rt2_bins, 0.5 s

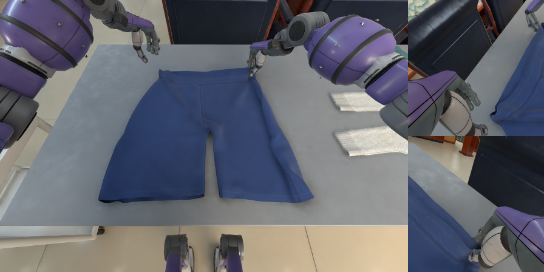R 686 -172 786, -6 16 -98, 94 34 0, 0, tips 14 38 124, 22 49 125, 3 48 126, -12 47 122. L 687 180 855, -1 -1 -100, -86 51 0, 34, tips 15 -22 124, 21 -72 125, 4 -71 125, -13 -72 122. Base. Head 0 60. Camera 180 0 1190, 50 0 -87, 0 -100 0

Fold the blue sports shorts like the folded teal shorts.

0 128 129 130 128 128 128 254 128 128 128 128 128 128 128 128 128 128 128 128 97 117 139 128 128 99 159 128 129 128 128 128 128 128 128 128 128 127 128 128 128 128 128 128
